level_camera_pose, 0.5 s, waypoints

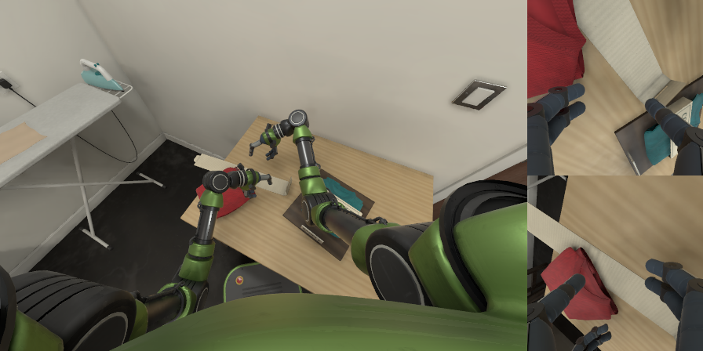R -17 671 522, -41 91 -7, 89 42 16, 69, tips 0 -44 145, 12 43 146, -12 42 147. L -11 690 357, 38 91 17, 82 -42 38, 70, tips 0 44 146, 12 -43 147, -12 -42 146. Base. Camera 766, 0 85 52, 100 0 0
R496668380459591493589542516069t500500500i500500500m500500500 L497672339538591517582458538070t500500500i500500500m500500500 B500500500

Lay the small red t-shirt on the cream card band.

R483663374459591500591541500070t500499500 L461672330537592515583460540070
